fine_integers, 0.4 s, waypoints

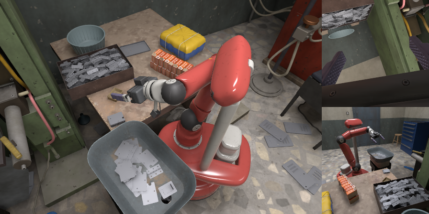R 317 170 353, 85 -27 -45, 36 92 14, 110. Camera 49 668 946, 16 -60 -79, -96 -28 2
31674,16997,35328,4643,19846,-938,11000

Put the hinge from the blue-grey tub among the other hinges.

30615,18060,33732,3884,20482,-961,6458
